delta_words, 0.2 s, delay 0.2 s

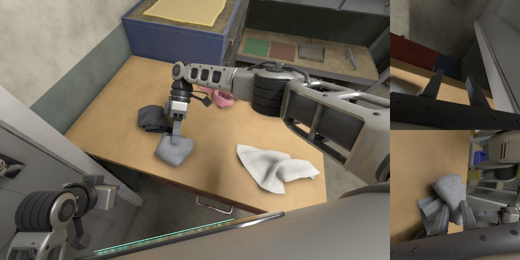R -64 487 278, -15 65 -74, 7 -74 -66, 24. L -236 504 128, 4 91 41, -100 0 9, 46. Base. Head -12 57. Camera 1338, 0 84 54, 100 0 0

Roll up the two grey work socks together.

R right 3 up 18 away 19 tipaway 3 open 5 L right 0 B500500500 E501500
